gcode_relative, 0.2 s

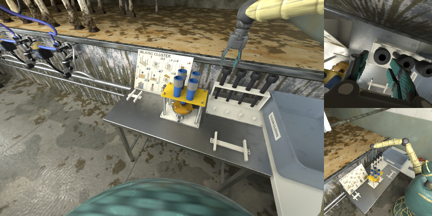R 853 -310 295, 0 0 -100, -26 -97 0, 59. Camera 131 6 624, 70 7 -71, 10 -100 0

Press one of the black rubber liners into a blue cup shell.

G91 G1 X5.8 Y-7.8 Z-3.4
